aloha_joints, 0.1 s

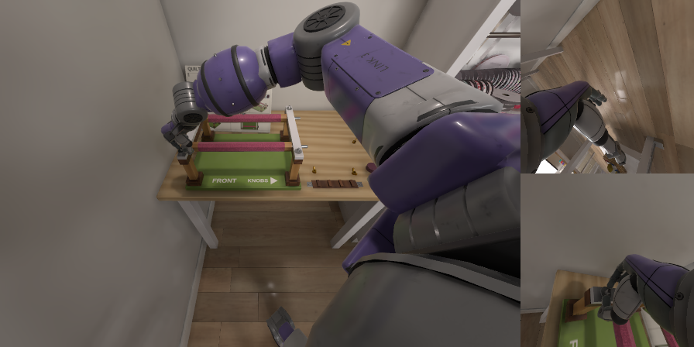R joints 124 35 -119 88 63 -38 51, 631 -131 936, 6 -6 -100, 94 34 4, 9, tips 17 29 106, 18 62 108, 6 44 67, -10 42 60. L joints 15 27 -96 33 96 -33 75, -195 246 483, -65 -65 -40, 31 -70 64, 96, tips 15 12 123, 21 -106 124, 4 -106 125, -13 -107 122. Torso joints 444. Base. Head -40 50. Camera 140 -50 1324, 49 -42 -76, -64 -76 0
[0.269, 0.467, -1.673, 0.577, 1.681, -0.568, 1.316, 1.00, 0.015, 0.012, 0.123, 0.021, -0.106, 0.124, 0.004, -0.106, 0.125, -0.013, -0.107, 0.122, 2.156, 0.614, -2.077, 1.533, 1.106, -0.668, 0.883, 0.09, 0.017, 0.029, 0.106, 0.018, 0.062, 0.108, 0.006, 0.044, 0.067, -0.010, 0.042, 0.060, 0.444, 0.000, 0.000, 0.000, -0.700, 0.868]

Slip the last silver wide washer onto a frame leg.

[0.269, 0.466, -1.672, 0.577, 1.681, -0.568, 1.316, 1.00, 0.015, 0.012, 0.123, 0.021, -0.106, 0.124, 0.004, -0.106, 0.125, -0.013, -0.107, 0.122, 2.151, 0.613, -2.076, 1.532, 1.098, -0.665, 0.888, 0.07, 0.017, 0.031, 0.105, 0.018, 0.059, 0.107, 0.006, 0.044, 0.067, -0.010, 0.042, 0.060, 0.444, 0.000, 0.000, 0.000, -0.699, 0.868]
